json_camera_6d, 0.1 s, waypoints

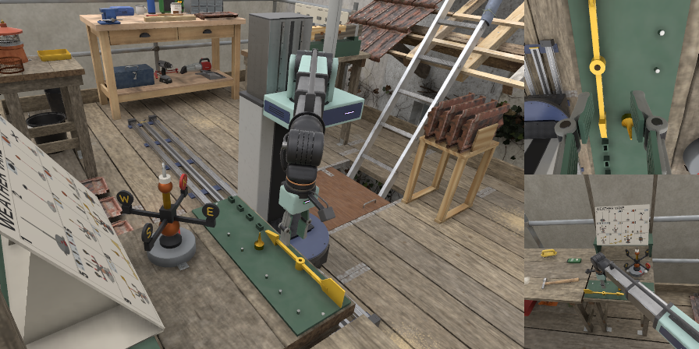R 75 142 857, -5 86 50, -82 25 -51, 38. Base. Camera 1424, 5 -86 -51
{"arm": {"position": [0.075, 0.142, 0.857], "rotation": [0.567, 0.442, -0.695, -0.822, 0.248, -0.512], "gripper": 0.038}, "base": [0.000, 0.000, 0.000]}

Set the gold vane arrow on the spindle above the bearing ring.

{"arm": {"position": [0.095, 0.162, 0.869], "rotation": [0.575, 0.437, -0.692, -0.817, 0.258, -0.516], "gripper": 0.038}, "base": [0.001, 0.000, 0.000]}
